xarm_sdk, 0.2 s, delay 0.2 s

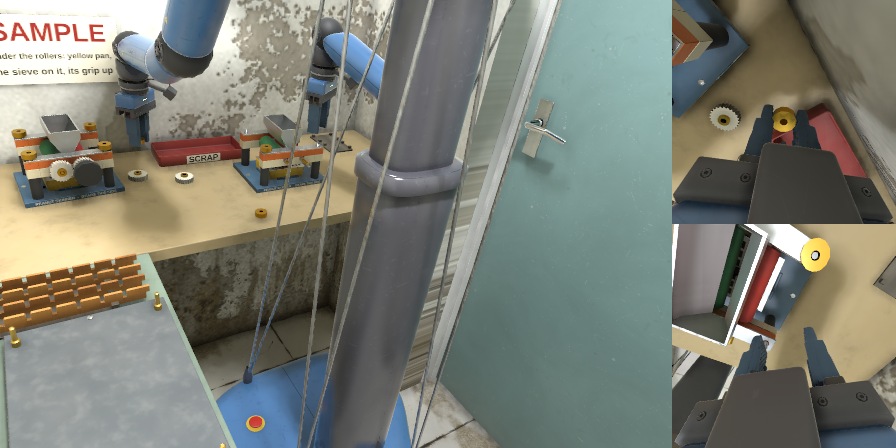R 385 -130 143, 0 0 -100, 61 -79 0, 46. L 590 270 63, 1 0 -100, 70 -71 0, 26. Base. Camera -634 500 572, 70 -50 -51, -52 -85 12
right.set_servo_cartesian([385.2, -129.9, 143.0, 180.0, -0.2, 37.9])
right.set_gripper_position(419)
left.set_servo_cartesian([590.0, 269.7, 63.3, 179.8, -0.3, 44.7])
left.set_gripper_position(238)
base.move(0.0, 0.0, 0.0)

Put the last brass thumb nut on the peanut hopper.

right.set_servo_cartesian([303.8, -101.8, 144.8, 179.9, 0.2, 49.8])
left.set_servo_cartesian([572.6, 216.2, 76.6, 180.1, -0.1, 79.5])
left.set_gripper_position(0)
base.move(-0.1, 0.0, 0.0)
